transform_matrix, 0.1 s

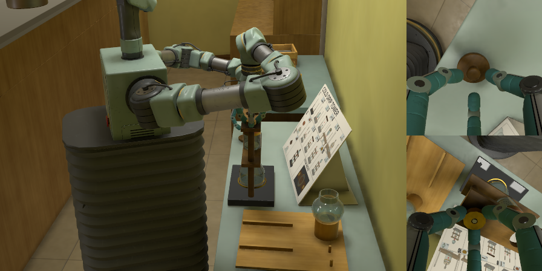R 353 -137 296, 0 0 -100, 32 95 0, 24, tips 0 -20 146, 17 10 147, -18 10 146. L 483 320 63, 0 0 -100, 71 71 0, 34, tips 0 25 146, 21 -13 146, -22 -13 147. Base. Camera -118 -1537 933, 20 88 -42, 97 -24 -4
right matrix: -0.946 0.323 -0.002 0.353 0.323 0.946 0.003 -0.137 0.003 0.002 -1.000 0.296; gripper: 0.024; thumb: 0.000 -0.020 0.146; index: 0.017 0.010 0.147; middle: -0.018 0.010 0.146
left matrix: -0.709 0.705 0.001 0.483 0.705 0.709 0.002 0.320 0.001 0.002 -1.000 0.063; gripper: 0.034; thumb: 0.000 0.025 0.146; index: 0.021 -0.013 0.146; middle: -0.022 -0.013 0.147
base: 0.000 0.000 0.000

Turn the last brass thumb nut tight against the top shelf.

right matrix: -0.946 0.323 -0.002 0.352 0.323 0.946 0.003 -0.137 0.003 0.002 -1.000 0.296; gripper: 0.028; thumb: 0.000 -0.022 0.146; index: 0.020 0.012 0.147; middle: -0.020 0.011 0.146
left matrix: -0.709 0.705 0.001 0.483 0.705 0.709 0.001 0.321 0.000 0.002 -1.000 0.063; middle: -0.022 -0.013 0.146
